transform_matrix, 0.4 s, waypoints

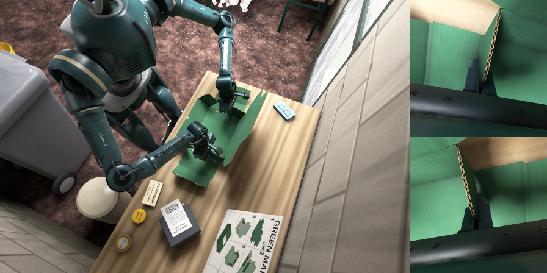R 446 -132 827, 25 2 -97, 2 -100 -1, 3. L 447 113 823, 24 1 -97, 2 -100 -1, 3. Base. Camera 586 -478 1783, -19 40 -90, 91 42 0
right matrix: 0.969 0.024 0.248 0.446 0.020 -1.000 0.020 -0.132 0.248 -0.014 -0.969 0.827; gripper: 0.003
left matrix: 0.972 0.020 0.235 0.447 0.018 -1.000 0.010 0.113 0.236 -0.005 -0.972 0.823; gripper: 0.003
base: 0.000 0.000 0.000

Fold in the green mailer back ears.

right matrix: 1.000 0.010 0.025 0.446 0.010 -1.000 0.018 -0.131 0.025 -0.018 -1.000 0.836; gripper: 0.015
left matrix: 0.975 0.020 0.224 0.448 0.018 -1.000 0.011 0.114 0.224 -0.007 -0.975 0.816
